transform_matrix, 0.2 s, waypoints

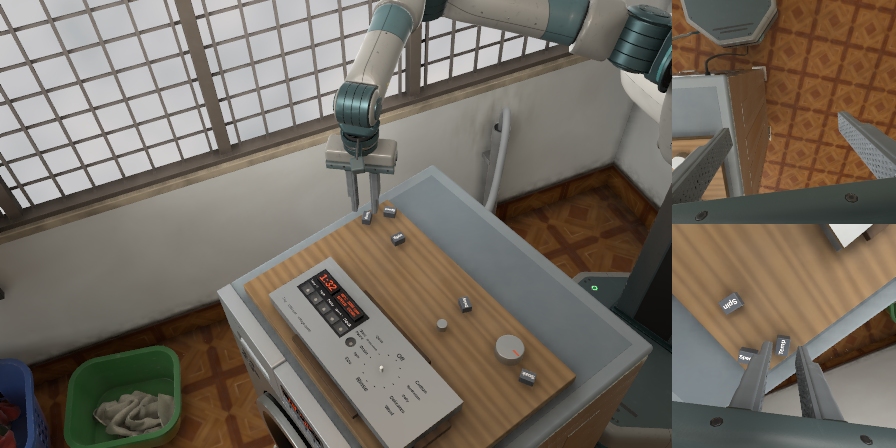R 625 -439 74, 0 0 -100, 61 -79 0, 29. L 509 261 268, 0 0 -100, 0 100 0, 128. Camera 1179 242 1049, -37 -53 -76, -76 64 -8
right matrix: 0.794 0.608 -0.004 0.625 0.608 -0.794 0.003 -0.439 -0.001 -0.005 -1.000 0.074; gripper: 0.029
left matrix: -1.000 -0.001 -0.002 0.509 -0.001 1.000 0.000 0.261 0.002 0.000 -1.000 0.268; gripper: 0.128

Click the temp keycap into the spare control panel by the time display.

right matrix: 0.799 0.601 0.003 0.624 0.601 -0.799 0.000 -0.438 0.003 0.002 -1.000 0.067
left matrix: -1.000 -0.001 -0.001 0.510 -0.001 1.000 0.000 0.261 0.001 0.000 -1.000 0.268
